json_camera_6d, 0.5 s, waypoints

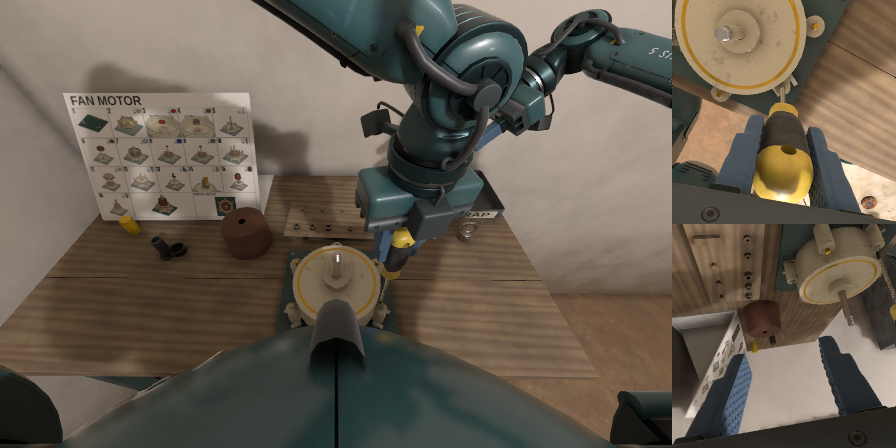R 205 -143 442, -72 59 36, 26 72 -65, 52. L 79 32 326, -1 65 76, 98 -16 15, 31. Base. Head 0 49. Camera 492, 0 -66 -75
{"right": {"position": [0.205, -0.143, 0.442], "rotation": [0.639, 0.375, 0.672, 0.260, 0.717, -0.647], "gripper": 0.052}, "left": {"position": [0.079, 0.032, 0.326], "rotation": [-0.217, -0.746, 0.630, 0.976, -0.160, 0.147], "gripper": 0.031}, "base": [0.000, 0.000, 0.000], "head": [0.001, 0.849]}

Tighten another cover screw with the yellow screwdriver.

{"right": {"position": [0.206, -0.143, 0.442], "rotation": [0.639, 0.375, 0.672, 0.260, 0.717, -0.647], "gripper": 0.052}, "left": {"position": [0.079, 0.041, 0.324], "rotation": [-0.929, -0.292, 0.225, 0.368, -0.692, 0.621], "gripper": 0.000}, "base": [0.000, 0.000, 0.000], "head": [0.002, 0.849]}
